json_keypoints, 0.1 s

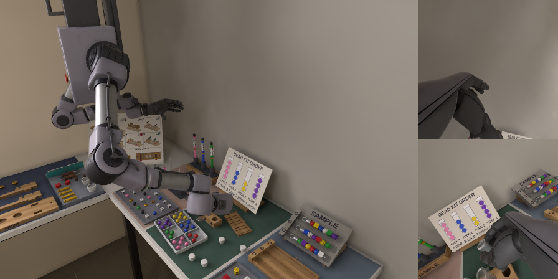R 343 -364 883, 19 85 -50, 92 -33 -20, 16, tips 15 32 124, 22 63 125, 5 63 125, -12 43 56, -28 40 51. L 344 107 1104, 40 -89 -22, -88 -30 -37, 96, tips 15 12 123, 26 -105 124, 5 -106 125, -16 -106 121, -40 -102 103. Base. Camera -98 -1221 1560, 39 82 -41, 90 -44 -3
{"right": {"points": [320.1, -465.9, 942.6, 327.0, -358.6, 886.5, 360.0, -370.4, 879.4], "thumb": [15.0, 32.0, 124.4], "index": [21.9, 63.1, 125.0], "middle": [5.0, 62.5, 124.9], "ring": [-11.7, 42.5, 55.9], "little": [-27.6, 39.6, 50.6]}, "left": {"points": [296.1, 214.2, 1130.1, 293.1, 89.7, 1082.5, 395.1, 125.0, 1125.1], "thumb": [15.0, 12.1, 123.1], "index": [25.9, -105.4, 124.4], "middle": [5.0, -106.2, 125.3], "ring": [-16.1, -106.0, 121.4], "little": [-39.7, -102.0, 103.2]}, "base": [0.0, 0.0, 0.000]}

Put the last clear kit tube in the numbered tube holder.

{"right": {"points": [318.7, -471.9, 926.4, 328.3, -362.7, 876.5, 348.5, -368.0, 873.3], "thumb": [16.8, 46.6, 120.0], "index": [20.9, 55.5, 122.6], "middle": [5.0, 56.5, 122.6], "ring": [-11.6, 42.1, 56.1], "little": [-27.3, 39.3, 51.4]}, "left": {"points": [296.0, 214.3, 1130.1, 293.0, 89.8, 1082.6, 395.0, 125.2, 1125.1], "thumb": [15.0, 12.0, 123.1], "ring": [-16.2, -106.1, 121.3]}, "base": [-0.1, 0.0, 0.000]}
